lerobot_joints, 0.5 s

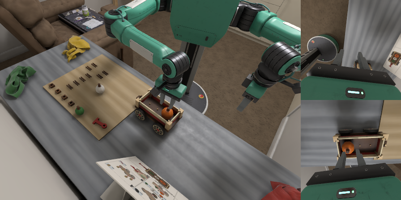R joints 92 13 -86 74 -89 95 -106, 665 -9 148, 0 0 -100, -23 -97 0, 33. L joints 96 46 -80 93 96 -103 -63, 620 266 229, 1 -2 -100, 93 -37 1, 46. Torso joints 552. Camera 1125 46 724, -61 -17 -78, -34 94 6
{"right_j1.pos": 92.1, "right_j2.pos": 13.3, "right_j3.pos": -85.9, "right_j4.pos": 74.2, "right_j5.pos": -89.3, "right_j6.pos": 94.9, "right_j7.pos": -105.7, "right_grip.pos": 30, "left_j1.pos": 96.3, "left_j2.pos": 45.9, "left_j3.pos": -79.9, "left_j4.pos": 93.3, "left_j5.pos": 95.7, "left_j6.pos": -103.0, "left_j7.pos": -63.1, "left_grip.pos": 41, "t1.pos": 552.0}

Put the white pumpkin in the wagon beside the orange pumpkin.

{"right_j1.pos": 92.3, "right_j2.pos": 30.4, "right_j3.pos": -86.2, "right_j4.pos": 87.3, "right_j5.pos": -88.1, "right_j6.pos": 94.7, "right_j7.pos": -109.6, "right_grip.pos": 29, "left_j1.pos": 96.2, "left_j2.pos": 45.9, "left_j3.pos": -79.9, "left_j4.pos": 93.4, "left_j5.pos": 95.6, "left_j6.pos": -103.0, "left_j7.pos": -63.1, "left_grip.pos": 41, "t1.pos": 553.0}
